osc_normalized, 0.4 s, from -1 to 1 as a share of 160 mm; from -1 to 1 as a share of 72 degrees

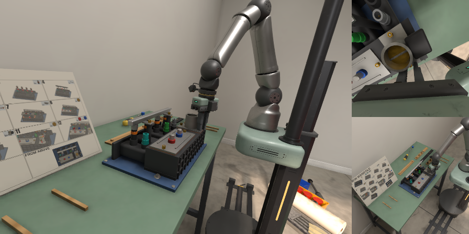R 280 296 105, 0 0 -100, -42 -91 0, 15. Base. Camera 136 960 311, 35 -90 -26, -91 -39 12

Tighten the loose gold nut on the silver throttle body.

[0.002, -0.012, 0.001, 0.000, 0.000, 0.607, 0.73, 0.000, 0.000, 0.000]
